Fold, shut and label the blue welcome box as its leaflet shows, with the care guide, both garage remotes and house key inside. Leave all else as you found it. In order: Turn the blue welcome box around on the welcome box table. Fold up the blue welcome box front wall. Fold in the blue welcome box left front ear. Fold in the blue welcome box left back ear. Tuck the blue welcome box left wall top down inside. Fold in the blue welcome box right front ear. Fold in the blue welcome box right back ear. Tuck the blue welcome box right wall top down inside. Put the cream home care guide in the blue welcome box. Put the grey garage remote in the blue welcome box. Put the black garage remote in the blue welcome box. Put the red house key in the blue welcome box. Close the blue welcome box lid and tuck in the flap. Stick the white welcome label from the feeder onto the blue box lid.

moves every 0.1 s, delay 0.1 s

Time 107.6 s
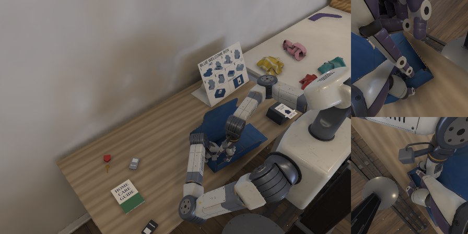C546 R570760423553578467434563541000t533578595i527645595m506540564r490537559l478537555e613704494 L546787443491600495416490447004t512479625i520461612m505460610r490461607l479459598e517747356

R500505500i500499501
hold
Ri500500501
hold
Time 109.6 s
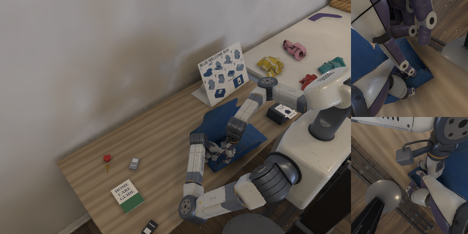C546 R568761420546578457439562549000t533578595i524641599m506540564r490537559l478537555e614707494 L546787443491600495416490447004t512479625i520461612m505460610r490461607l479459598e517747356

R492498489498518498500i503502498
R494500490499516499500
R496502493499511499500i501503496
R497504497499506499500i500502498
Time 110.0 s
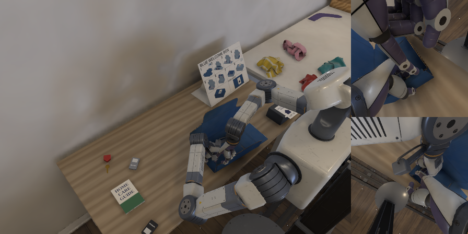C546 R565760416536576446453565560000t533578595i527642598m506540564r490537559l478537555e612709492 L546787443491600495415490447004t512479625i520461612m505460610r490461607l479459598e517747356

R498506499500502500500
R500508500
R500510501i501502498
R500509502i502503496
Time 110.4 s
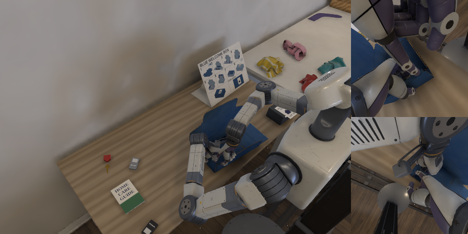C546 R565761415532577445454563562000t533578595i526642598m506540564r490537559l478537555e612710491 L546787443491599495416490447004t512479625i520461612m505460611r490461607l479459598e517747356

Ri503504494 L500503500
Ri505506493
hold
Ri504504496
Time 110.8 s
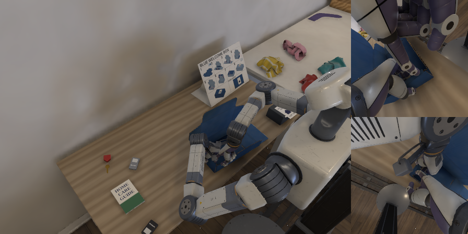C546 R565762415532578446454562563000t533578595i527644596m506540564r490537559l478537555e612710491 L546787443491600495416490447004t511479625i520461612m505460611r490461607l479459598e517747356

R499504502i502501499 Lt501492499i500501499r500500499
R500502501i500498502 Lt499500500i500501500m500501500r500501500
R500501500i498500500 L499502500t500502500i500498501m500498501r500498501l499498500
Ri497500499 L497500500
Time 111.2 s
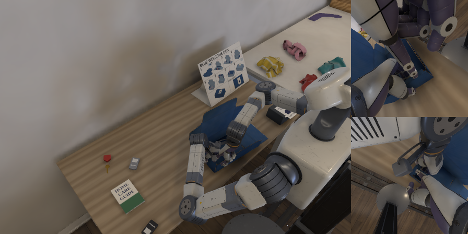C546 R565762415532577446454563563000t533578595i529646593m506540564r490537559l478537555e612710491 L546787443492600495415490447006t511481625i520460613m505460611r490461607l479459598e517747356

Ri495498502 L495498500500499500500i500499500m500498500
Ri495496504 L495497501t500499500i500499501m500497501r500497501l499498502
Ri495492510 L494497501499499501500t502496500i500490506m500491506r500492505l497491506
Ri496493509 L494496501i500489506m500492505r500491506l497491506
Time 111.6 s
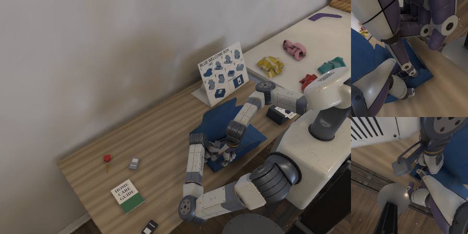C546 R564762415533577445454564562000t533578595i526647592m506540564r490537559l478537555e612710491 L545787443492600495416490447010t511481625i520457615m505456612r490457608l477456599e517746356

Ri497493508 L495496501i500491505m500494505r499491506l498491504
Ri499490510 L496497501i500498502r499496503l499495502
Ri500491510 L496497501500499501500t501496500i500496503m500493505r499493504l499492503
Ri502491510 L496496501t501495500i501495503m500492505r499492504l498492504
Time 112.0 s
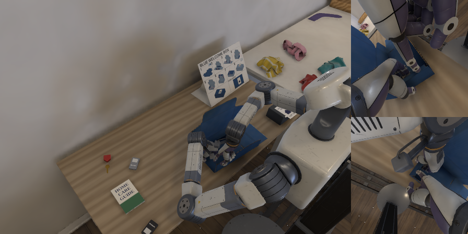C546 R564762415532577445454563562000t533578595i525643597m506540564r490537559l478537555e612710491 L543785444491599494416489446015t513478625i520447621m505448618r489448615l474445605e516745357

Ri503492508 L496497501t501496499i501495502l499493503
Ri504494506 L498499500499500500500t501497499i501494501m499494502r499494503l499495502
Ri504497502 Lt501498499i500495501m499496502r500495502l500496501
Ri503499501 Li500495502m499496502r500496502l500496501
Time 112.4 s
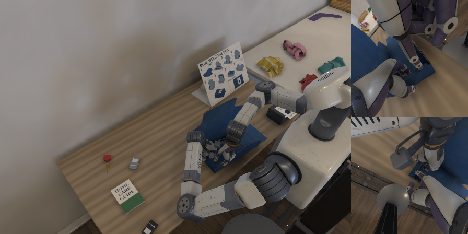C546 R564762415532578446454563563000t533578595i528642599m506540564r490537559l478537555e612710491 L542784444490599493417488446018t514472624i521440624m505439623r488439620l473437608e515745357

Ri502500499 Li500497501
Ri500500499 Lt500494500i500503501m500503501r500503501l500504500
Ri499500499 Li500505500
Ri498500501 Li500505500m500505500r500504500
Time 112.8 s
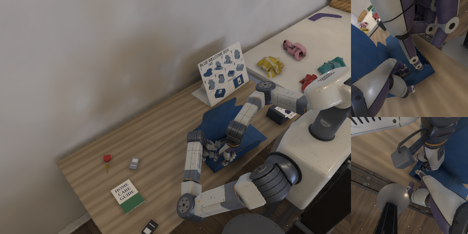C546 R565762415532577445455563563000t533578595i528644596m506540564r490537559l478537555e612710491 L542784444490599493417488446016t515469624i521438626m504438625r488438621l473436609e515745357

Ri497498504 Lt501500500i500506500m500505500r500505500l500504500
Ri497497505 Lt500501500i500505500m500505500r500505500l500504500
Ri498496505 Li500506500m500505500r500505500l500504500
Ri499498503 Li500504500m500505500r500505500l500504500
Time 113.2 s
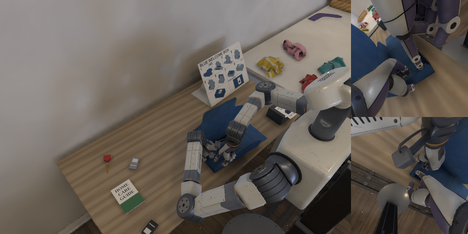C546 R565762415533577445454563562000t533578595i526644597m506540564r490537559l478537555e612710491 L542784444490599493417488446009t515468625i521444626m504444626r488443622l473441609e515745357

Ri500503496 Lt501494498i500504498m500502499r500507500l500507500
Ri501504495 Lt502481494i499509496m500504498
Lt503471488i499515493m500506496r500504498
Ri502503495 Lt504468486i499516492m501508495r501506497
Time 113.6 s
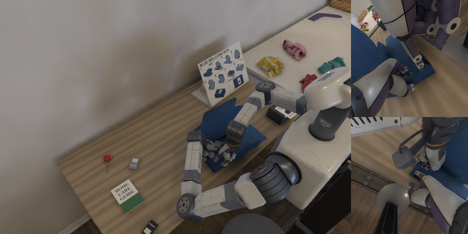C546 R565762415533577445454564562000t533578595i526645595m506540564r490537559l478537555e612710491 L542784444490599493417488446005t515467624i521447625m504446625r487448623l472448609e515745357

Ri502503495 Li499517492l500501500
Ri502503495 L500500501500500500500m501508496
L500500500t503469486
hold
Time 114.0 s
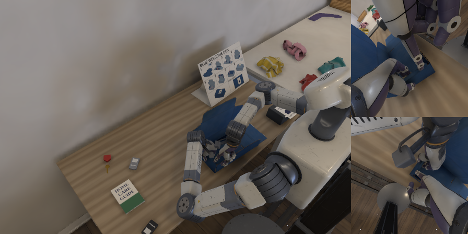C546 R565762415533577445455564562000t533578595i528645595m506540564r490537559l478537555e612710491 L542784444490599493417488446004t515466624i521447625m505447625r488448622l472449609e515745357

Ri500504495
hold
Ri499504495
Ri498503495 L499500501
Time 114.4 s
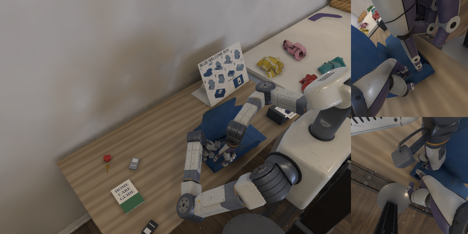C546 R565762414533577445455564562001t533578595i528648591m506540564r490537559l478537555e612710491 L542784444490599493417488446004t515466624i520447625m505447625r488448622l472449609e515745357

Ri498502497
Ri498503495
Ri499503495
Ri500503496
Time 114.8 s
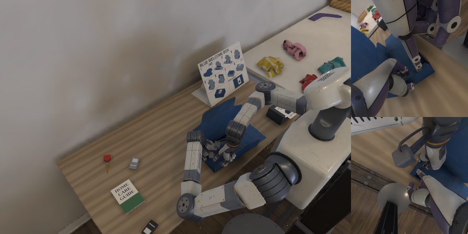C546 R565762414533576445455564562001t533578595i527649590m506540564r490537559l478537555e612711491 L542784444490599493417488446004t515466624i520447625m505447625r488448622l472449609e515745357

Ri501502496
R502496502499499499500i501501498
R506485504499498499500i501496505e502488506
R515479509500494500500i500491511e508484511
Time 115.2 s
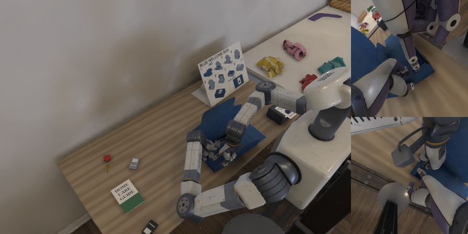C546 R565761415534576445455565561002t533578595i527650587m506540564r490537559l478537555e612710491 L542784444490599493417488446004t515466624i520447625m505447625r488448622l472449609e515745357

R528481516501488501500i499493509
R540487522502483502500i499497504 L496500500500499500500
R546491525502481502500 L489500500500498500500
R547493526502480502500 L481500500500497500500t503470487i499517493m500507497r501507497
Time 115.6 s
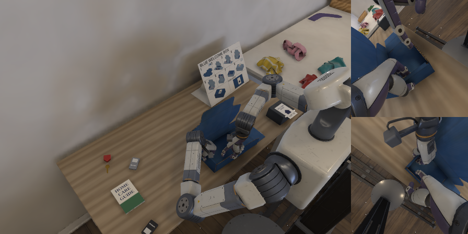C546 R581753424543578455441562551000t533578595i527643597m506540564r490537559l478537555e625703500 L540784444490599493417488445004t515466624i520447625m505447625r488448622l472449609e515745357

R544494526502480502500 L476500500500496500500
R539496527502480502500 L472500500500495500500
R532498528501480502500 L472500499500495501500
R523500529501481502500e543488508 L474500499500495501500i501519492
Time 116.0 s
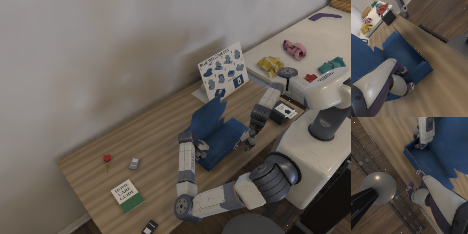C546 R598752436551581471426559533000t533578595i527643597m506540564r490537559l478537555e645699507 L529784444491599493421488440004t515465624i518446626m504447625r488450621l472449609e512742355

R517502531501480502500e539486505 L477500500500496500500
R512504532501480502500 L484502500
R509505532501480502500 L492505500500499501500
R508505532501481502500 L498509499
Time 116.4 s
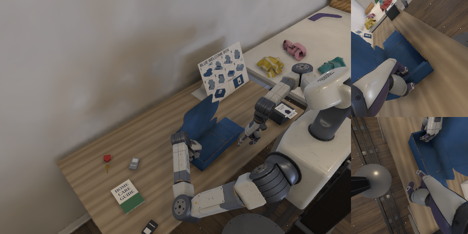C546 R604753449554583487418556512000t533578595i527643597m506540564r490537559l478537555e661694508 L522784444491599493423489437004t516465624i520446626m504447625r488450621l472449609e511741355

R507505533501480502500 L499512499
R506505533501480502500 L499514499
R506505534501480502500 Lt503469486m500507496r500503498
R506506534500480502500
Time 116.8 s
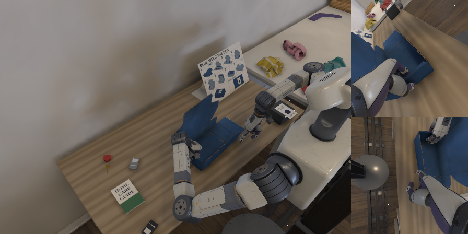C546 R608755463553585503416553489000t533578595i527643597m506540564r490537559l478537555e673692507 L522785444490599494423488437003t516466624i520447626m504448624r488450621l472449609e511741354

R506506535500480502500
R506505534501480502500
R507505533501480502500
R507505534501481502500
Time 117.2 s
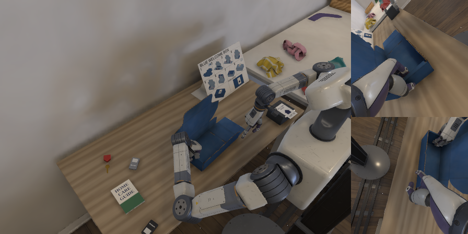C546 R611757477547586519421551465000t533578595i527643597m506540564r490537559l478537555e682690505 L522785444490599493423488437003t516466624i520447626m503448624r487450621l472449609e511741354

R507506535501481502500
R505504528501484501500
R501502514
R498501504
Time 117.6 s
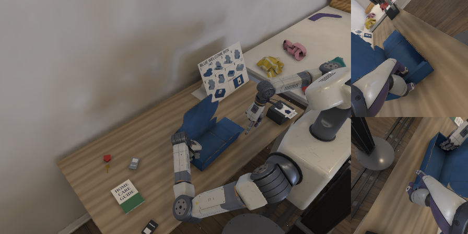C546 R613759488540587529429550450000t533578595i527643597m506540564r490537559l478537555e687690503 L522785444490599493423488437003t516466624i520447626m503448624r487450621l472449609e511741354

hold
hold
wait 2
R497501502
R496501503
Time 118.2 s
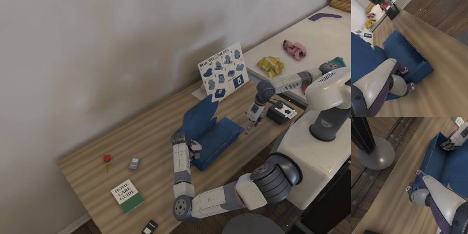C546 R613759488541587529429550450000t533578595i527643597m506540564r490537559l478537555e687690503 L522785444490599493423488437003t516466624i520447626m503448624r487450621l472449609e511741355

hold
hold
hold
R492516515499495500500
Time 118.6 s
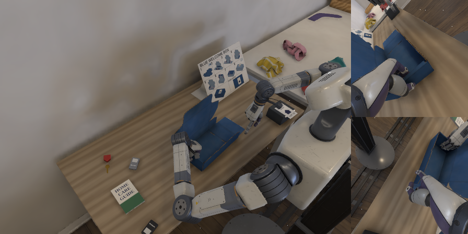C546 R613759489541587529429550450000t533578595i527643597m506540564r490537559l478537555e687690503 L522785444490599493423488437003t516466624i520447626m503448624r487450621l472449609e511741355

R486532527499491499500e485508505
R487545524e481512505
R491547512
R493533507
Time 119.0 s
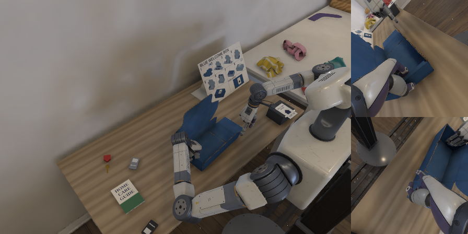C546 R608775497539587531434550444000t533578595i527643597m506540564r490537558l478537555e680695505 L522785444490599493423488437003t516466624i520447626m503448624r487450621l472449609e511741354

R490514508
R481502515
R471500520
R463500517
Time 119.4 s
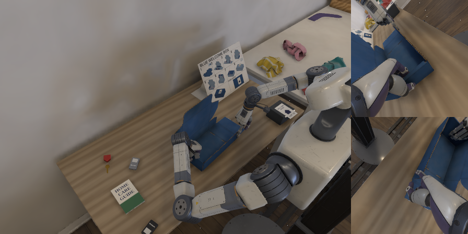C546 R602778502539587531434550444000t533578595i528643597m506540564r490537558l478537555e673697506 L522785444490599493423488437003t516466624i520447626m503448624r487450621l472449609e511741355

R460500508i499501499
R461500496i497501500
R464500485i495500500e468501502
R471501475i495501499
